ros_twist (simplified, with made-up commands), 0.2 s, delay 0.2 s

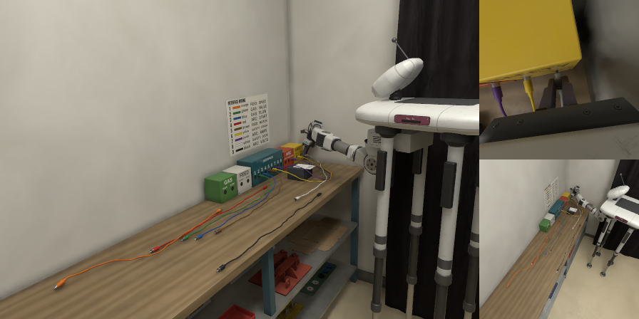R 954 -246 63, 40 12 -91, 28 -96 0, 13. Base. Camera -655 1452 668, 79 -56 -26, -59 -80 -7

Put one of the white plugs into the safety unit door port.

twist: {linear: {x: 0.022, y: 0.008, z: -0.004}, angular: {x: 0.00, y: 0.00, z: 0.00}}
gripper: {position: 0.000}
cmd_vel: {linear: {x: 0.000, y: 0.000}, angular: {z: 0.00}}
